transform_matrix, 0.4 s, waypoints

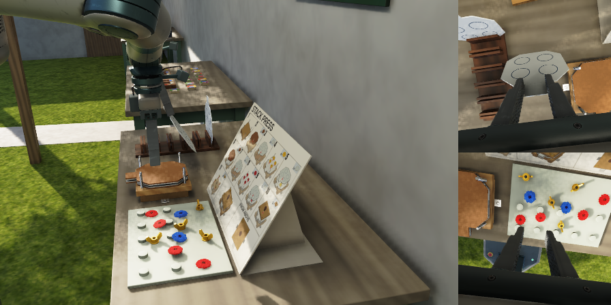R 468 -143 192, 0 0 -100, 0 -100 0, 40. L 538 246 197, 27 1 -96, 0 -100 -1, 39. Base. Camera 451 -1146 596, 19 91 -37, 98 -21 -2
right matrix: 1.000 -0.002 0.000 0.468 -0.002 -1.000 0.003 -0.143 0.000 -0.003 -1.000 0.192; gripper: 0.040
left matrix: 0.964 -0.001 0.267 0.538 -0.003 -1.000 0.008 0.246 0.267 -0.008 -0.964 0.197; gripper: 0.039
base: 0.000 0.000 0.000

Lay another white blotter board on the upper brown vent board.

right matrix: 1.000 -0.016 0.002 0.466 -0.016 -1.000 0.003 -0.147 0.002 -0.003 -1.000 0.171
left matrix: 0.827 0.002 0.562 0.496 0.000 -1.000 0.004 0.185 0.562 -0.003 -0.827 0.178; gripper: 0.032
